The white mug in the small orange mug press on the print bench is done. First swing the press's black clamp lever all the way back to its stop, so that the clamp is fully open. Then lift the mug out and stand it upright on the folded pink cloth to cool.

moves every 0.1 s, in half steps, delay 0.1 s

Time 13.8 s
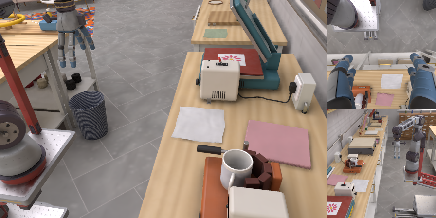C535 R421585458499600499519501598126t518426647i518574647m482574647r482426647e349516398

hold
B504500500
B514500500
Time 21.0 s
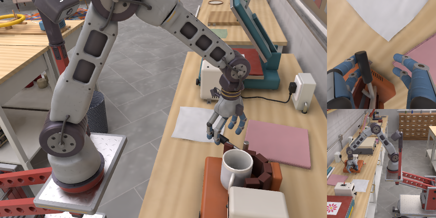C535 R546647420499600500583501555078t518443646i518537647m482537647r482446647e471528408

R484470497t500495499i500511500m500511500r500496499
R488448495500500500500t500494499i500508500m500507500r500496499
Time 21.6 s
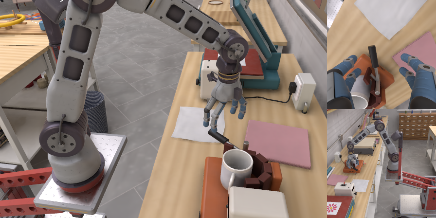C535 R543627415501600500587499549101t518438646i518555647m482556647r482441646e459522405

R503464411500524500500t500504500
R503490398498524501500
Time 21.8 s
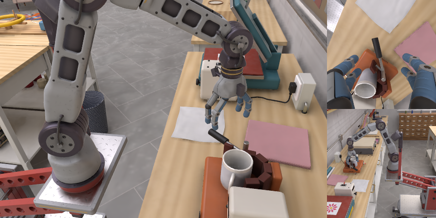C535 R544622409501600500590499543100t518441646i518557647m482557647r482442647e457521403

R504502394499524503500
R504504396500524500500
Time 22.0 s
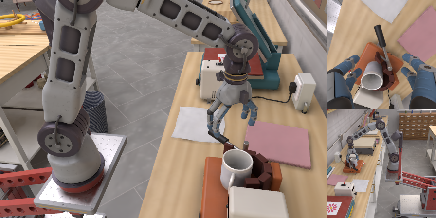C535 R544622394500600500595500533099t518442646i518557647m482557647r482443646e457521398

R505504404500522500500
R503502419498518501500
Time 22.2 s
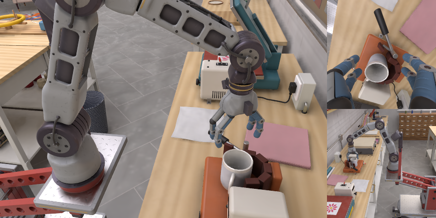C535 R544622383500600501597500524099t518442646i518557647m482557647r482443646e458522394

R502502441498512501500
R500502462498508501500
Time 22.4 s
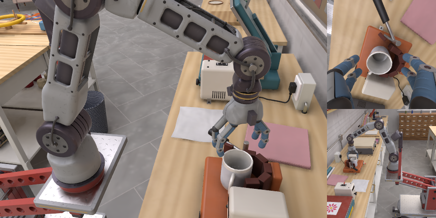C535 R544623376500600500598500520099t518442646i518557647m482557647r482443646e459522392

R503502482
hold
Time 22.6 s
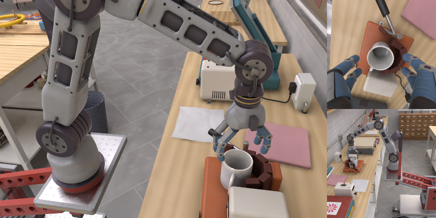C535 R545623374500600500598500518099t518442646i518557647m482557647r482443646e460523391

R500500500499500498500
hold
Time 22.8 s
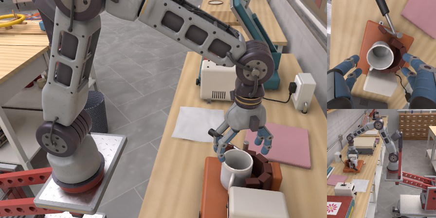C535 R545623374500600500598500518099t518442646i518557647m482557647r482443646e460523391

hold
hold
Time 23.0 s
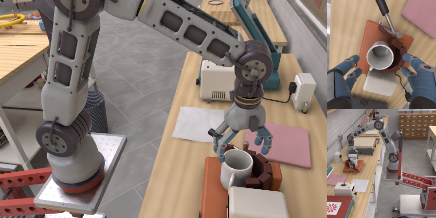C535 R545623374500600500598500518099t518442646i518557647m482557647r482443646e459522391

R499516498t500504500i500498499m500498499r500504500
R497532499t500505500i500496499m500496499r500506500
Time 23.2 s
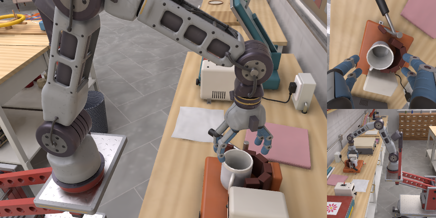C535 R545624374500600500598500518098t518443646i518556647m482557647r482443646e460523391

R497540499i500496500m500496500
R497538499t500503500i500497500m500496500
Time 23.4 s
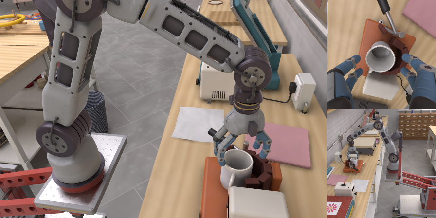C535 R544628374500600500598500518091t518446646i518554646m482554646r482447646e461523391

R500534500t500501501i500494501m500494501r500505501
R500528500t500510501i500482500m500482500r500517500
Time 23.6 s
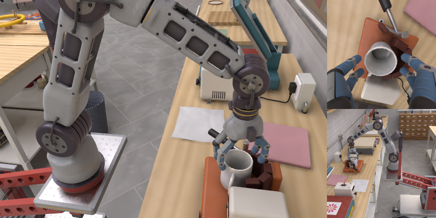C535 R544632374500600500598500518089t518447646i518552647m482552647r482449646e463524391

R500518500500502500500t501500500i500497500m500498500r500503500
R500508500t500502500i500498500m500498500r500503500
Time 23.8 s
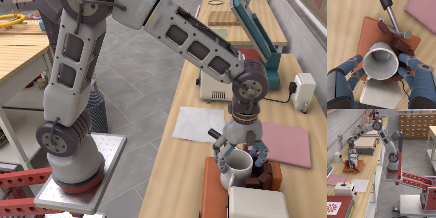C535 R544634374500600500599500517075t518452647i518544647m482543647r482456647e464525390

Rt500500499i500501500m500500499r500498500
Rt500503500i500500499m500495500
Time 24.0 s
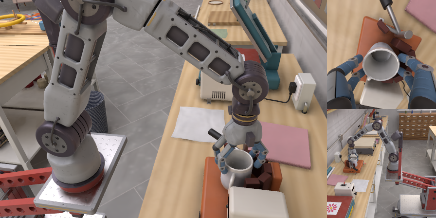C535 R544635374500600500599500517079t518450647i518546647m482546647r482455647e464525390

Rt500505500i500500499
Rt500505500i500501500m500495500
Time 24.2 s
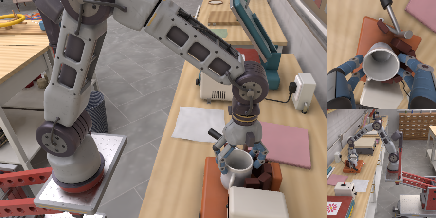C535 R544635374500600500599500517076t518453647i518545646m482542647r482455647e464525390

Rt500505500m500495500
Rt500509499i500484499m500486498r500515498
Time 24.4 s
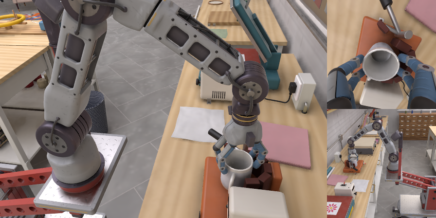C535 R544635374500600500599500517076t518454647i518546646m482542647r482455647e464525390

Rt500524496i500462492m500465491r500536492
Rt500538490i500447481m500448479r500553481
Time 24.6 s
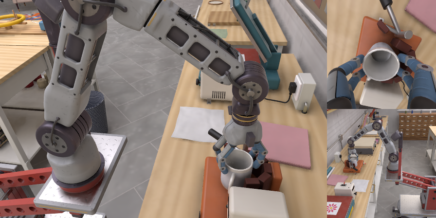C535 R544635374500600500599500517072t518455646i518543646m482540646r482457646e464525390

Rt500540489i500447479m500447477r500553480
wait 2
Ri500447479
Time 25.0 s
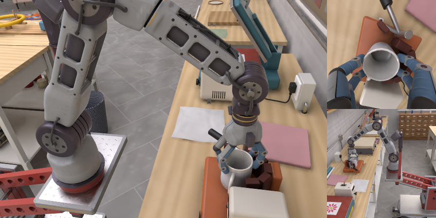C535 R544635374500600500599500517069t520457646i518541646m482539646r482459646e464525390

hold
R498498501
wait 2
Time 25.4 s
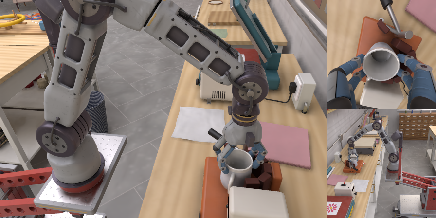C535 R544635374500600500599500517069t520457646i518541646m482539646r482459646e464525390

hold
R500482500
R500464500
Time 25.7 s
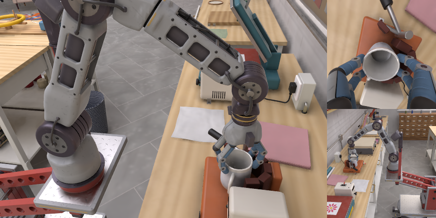C535 R544635374500600500599500517069t520457646i518541646m482539646r482459646e463524391

R500442500
R502424499
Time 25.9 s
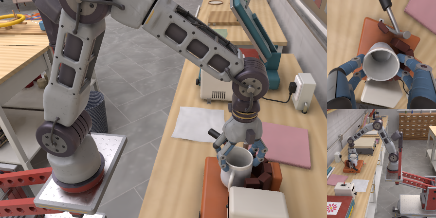C535 R544631374500600500599500517069t520457646i518541646m482539646r482459646e462524391

R503406501
R507398508
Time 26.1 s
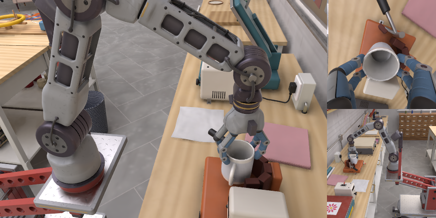C535 R544621374500600500599500517069t520457646i518541646m482539646r482459646e458522392

R526412529
R549436554
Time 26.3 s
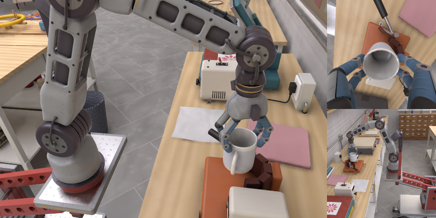C535 R545610375500600500599500517069t520457646i518541646m482539646r482459646e456521393

R565472571
R569498578
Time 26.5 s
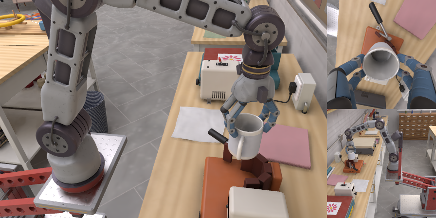C535 R552604382500600500599500517069t520457646i518541646m482539646r482459646e461523395

R573512582
R573514582
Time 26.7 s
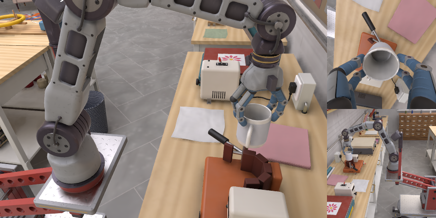C535 R559605391500600499599500517069t520457646i518541646m482539646r482459646e469526398

R573514582
R574514581i501447479m501448477r501551480
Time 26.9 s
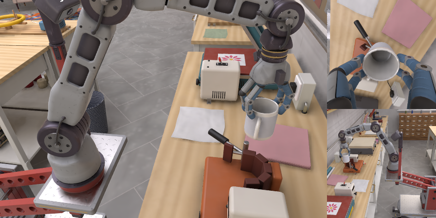C535 R565606397500600499599500517069t520457646i518541646m482539646r482459646e472528399

R572518580i501447479m501448477r501551480
R571528578i501447479m501448477r501551480
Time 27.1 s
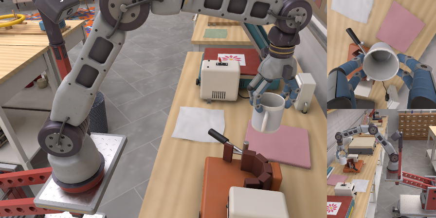C535 R576608409500600499599500517069t520457646i518541646m482539646r482459646e484536404

R566542573i501447479m501448477r501551480
R559558567i502447479m501448477r502551480
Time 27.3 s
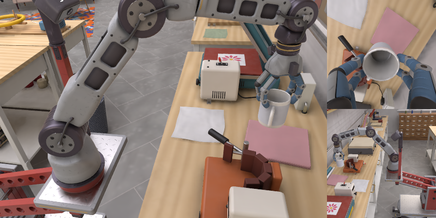C535 R581611415500600499599500517068t520457646i518541646m482539646r482459646e488540406

R547574554i502447479m502448477r502551480
R536588541i502447479m502448477r502551480
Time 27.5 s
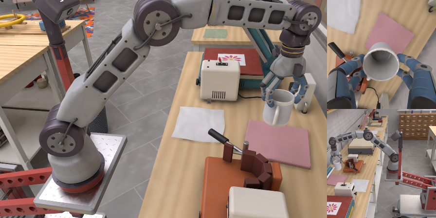C535 R588617422500600499599500517068t520457646i518541646m482539646r482459646e495547410

R523590524i502447479m502448477r502551480
R513582513i502447479m502448477r502551480
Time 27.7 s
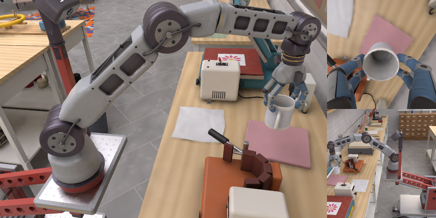C535 R592627427500600499599500517068t520457646i518541646m482539646r482459646e500553413

R503560503i502447479m502448477r502551480
R500540500i502447479m502448477r502551480
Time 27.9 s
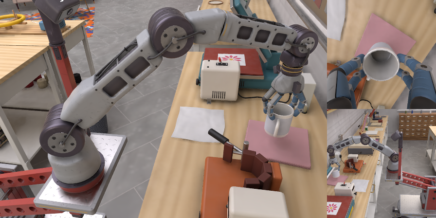C535 R594638429500600499599500517068t520457646i518541646m482539646r482459646e503557414

R500518500i502447479m502448477r502551480
R500504500i502447479m502448477r502551480
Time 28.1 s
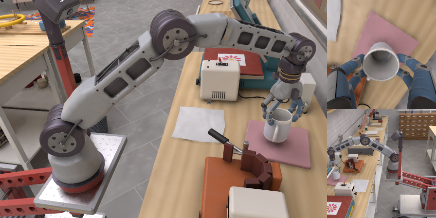C535 R594641429500600499599500517068t520457646i518541646m482539646r482459646e503557414

Ri502447479m502448477r502551480
Ri502447479m502448477r502551480
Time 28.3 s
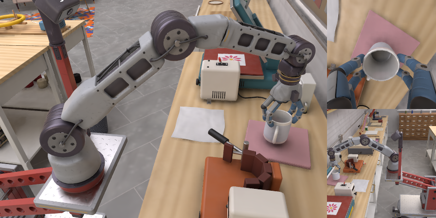C535 R594642429500600499599500517068t520457646i518541646m482539646r482459646e503557414

R500500500t498538489i502447479m502448477r502551480
R500510500i502447479m502448477r502551480
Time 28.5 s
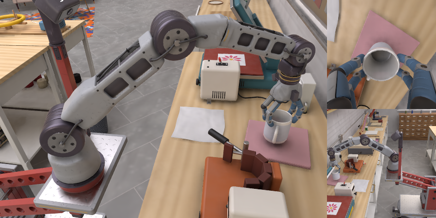C535 R594642429500600500599500517068t520457646i518541646m482539646r482459646e503557414

R500520500i502447479m502448477r502551480
R500520500i502447479m502448477r502551480
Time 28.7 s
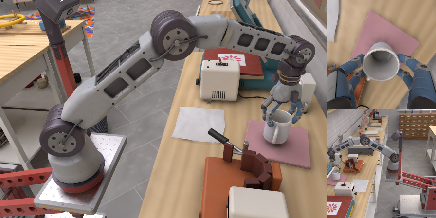C535 R594644429500600499599500517069t519457646i518541646m482539646r482459646e504558414

R500514500i502447479m502448477r502551480
R499512498i502447479m502448477r502551480
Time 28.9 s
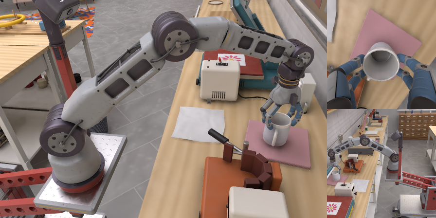C535 R594645429500600500599500517069t519457646i518541646m482539646r482459646e504558414

R499512498i502447479m502448477r502551480
R500506500i502447479m502448477r503551480
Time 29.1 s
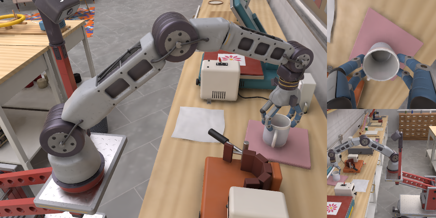C535 R594647429500600500599500517069t519457646i518541646m482539646r482459646e504559414

Ri503447479m502448477r503551480
Ri503447479m502448477r503551480
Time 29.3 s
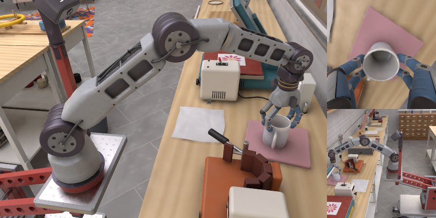C535 R594647429500600500599500517069t519457646i518541646m482539646r482459646e504559414

Ri503447479m503448477r503551480
R500504500t499530493i502458487m502458486r502541488
R500502500t500510499i501485498m501485498r501515498
R500500500t500499500i500500501m500500501r500500501
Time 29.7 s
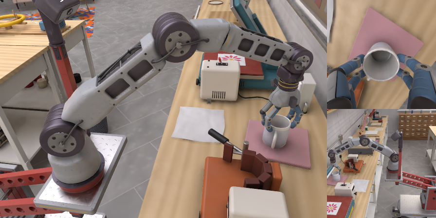C535 R594648429500600500599500517069t519457646i518542646m482539646r482459646e504559414

Rm500501500r500499500
Rt500499500i500501500
Rm500500499r500500499
Rt500498500i500502500m500502500r500498500
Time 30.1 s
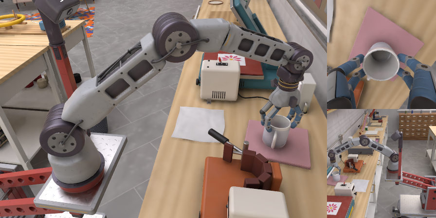C535 R594648429500600499599500517074t519454646i518545647m482542646r482457646e504559414

Rt499494500i500506500m500508500r500493500
R500496500t499490500i500510500m500513500r500489500
R500484500t499489500i500511500m500514500r500488500
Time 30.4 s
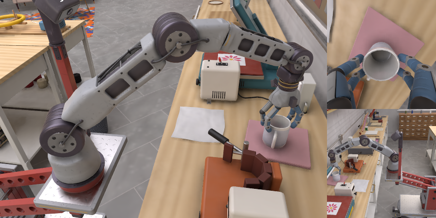C535 R594648429500600499599500517081t519451646i518547647m482545646r482453646e504559414

R500466500t500490500i500511500m500512500r500489500
R497444499t500490500i500510500m500511500r500489500
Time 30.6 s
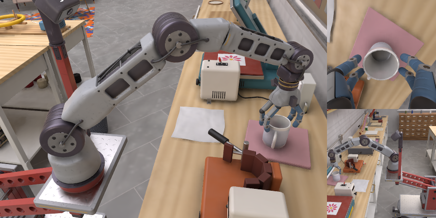C535 R594645429500600499599500517095t518443646i518554647m482554647r482446646e503558414

R493426498t500490501i500510500m500510500r500490500
R475418495t500494501
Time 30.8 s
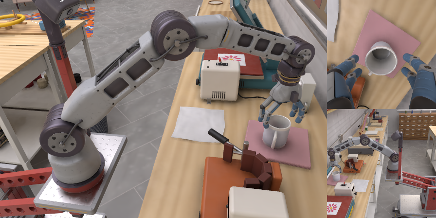C535 R594638429500600500599500517107t519438646i518560647m482561647r482439647e501555414

R456422493t500498500
R445434493
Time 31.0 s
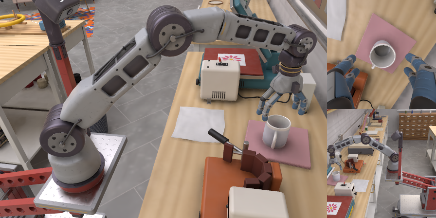C535 R590629428500600500599500517116t519433647i518565647m482565647r482435647e496549413

R447452492
R460468492
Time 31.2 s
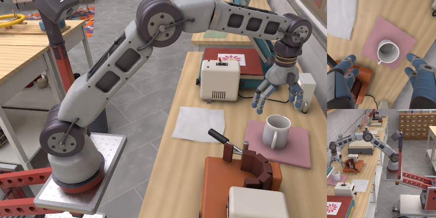C535 R584623427501600500599499517116t519434647i518566647m482566647r482434647e490543412

R473480494
R487492498
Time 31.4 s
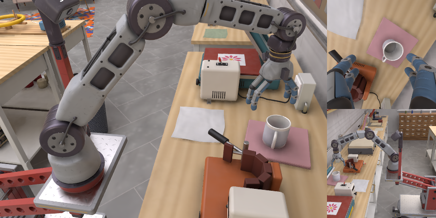C535 R580620426501600500599500517116t519434646i518566647m482566647r482434647e487540411

hold
hold
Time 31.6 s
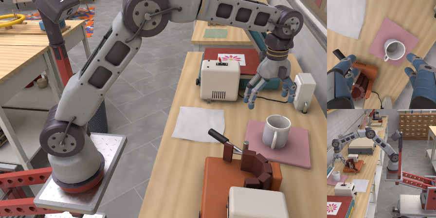C535 R579619426500600500599500517116t519434646i518566647m482566647r482434647e487540411

hold
hold
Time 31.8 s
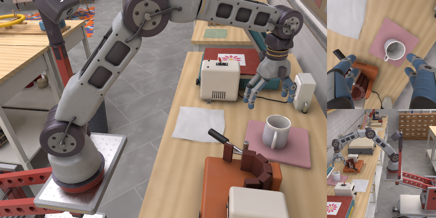C535 R579619426500600500599500517116t519434646i518566647m482566647r482434647e487540411

hold
hold
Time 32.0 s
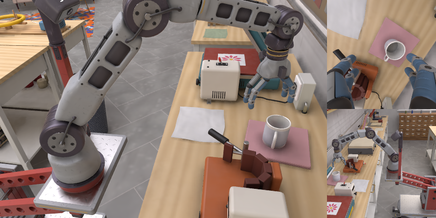C535 R579619426500600499599500517116t519434646i518566647m482566647r482434647e487540411

hold
hold
